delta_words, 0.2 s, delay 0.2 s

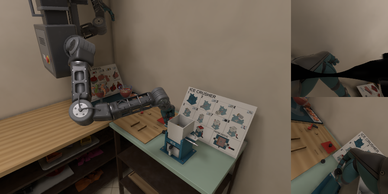R 125 532 817, 11 99 -5, 46 -1 89, 9, tips 11 30 124, 19 64 125, 7 44 70, -10 41 62. L -339 7 1668, 0 100 0, -77 0 -63, 96, tips 15 12 123, 21 -106 124, 4 -106 125, -13 -107 122. Base. Camera 1551, 0 42 91, 100 0 0

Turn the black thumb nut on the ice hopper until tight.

R right 0 open 6t505495500i496505500m500500500r500500500 L right 0 B500500500
